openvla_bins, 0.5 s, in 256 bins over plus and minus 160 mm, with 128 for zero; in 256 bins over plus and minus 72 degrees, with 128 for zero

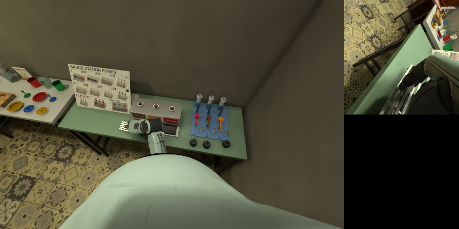R -195 105 882, 6 21 98, -99 -11 9, 107, tips 20 -9 149, 27 105 151, 5 130 148, -16 113 145. Base. Head -8 56. Camera 845, 0 -56 -83

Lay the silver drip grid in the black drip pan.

137 119 123 118 124 128 205 127 127 128 128 128 128 129 128 128 128 128 128 128 128 128 128 128
